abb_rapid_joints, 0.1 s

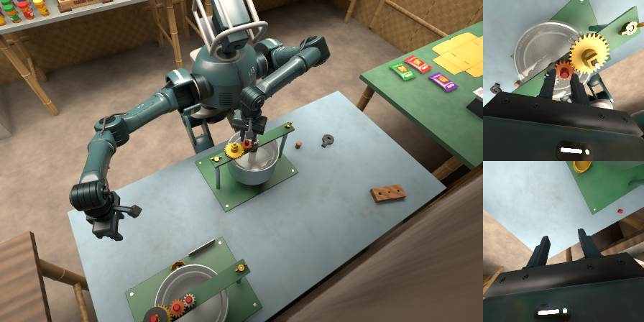R joints 120 66 -99 51 -93 111 -84, 440 -602 281, 0 -1 -100, 93 -38 0, 55. L joints 130 -2 -102 87 -48 82 33, 348 -93 270, -1 0 -100, -75 -66 1, 29. Torso joints 256. Base. Camera 839 -469 1061, -45 32 -84, 53 85 5
T_ROB_R: MoveAbsJ [119.8,66.0,-99.3,51.4,-92.6,111.5,-84.0], vmax, fine, tool0;
T_ROB_R: g_MoveTo 54.6;
T_ROB_L: MoveAbsJ [130.1,-1.8,-101.9,86.8,-48.3,82.1,32.8], vmax, fine, tool0;
T_ROB_L: g_MoveTo 28.6;
Set_torso [256.1];
Set_base [0.0,0.0,0.0];

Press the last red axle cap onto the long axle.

T_ROB_R: MoveAbsJ [119.8,66.0,-99.3,51.5,-92.6,111.5,-83.9], vmax, fine, tool0;
T_ROB_R: g_MoveTo 55.1;
T_ROB_L: MoveAbsJ [132.3,3.5,-100.1,88.4,-46.9,86.1,31.0], vmax, fine, tool0;
